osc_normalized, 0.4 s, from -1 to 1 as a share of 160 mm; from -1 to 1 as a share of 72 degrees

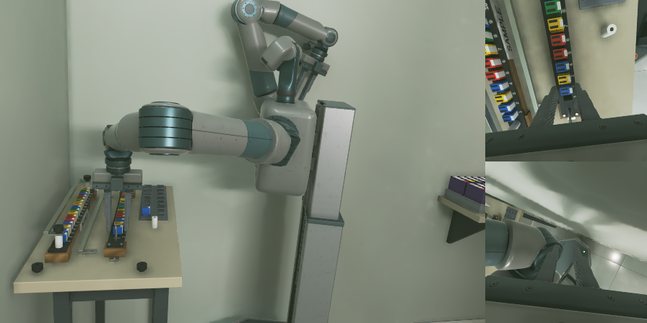R -7 -303 416, 33 -6 -94, -83 -50 -26, 30. L 501 331 53, 0 0 -100, -96 -28 0, 37. Base. Camera 106 1353 545, 5 -97 -25, -99 -8 9

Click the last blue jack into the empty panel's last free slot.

[-0.001, 0.001, 0.000, 0.000, 0.000, 0.000, 0.52, -0.040, -0.365, 0.160, 0.000, 0.000, 0.000, 0.43, 0.000, 0.000, 0.000]
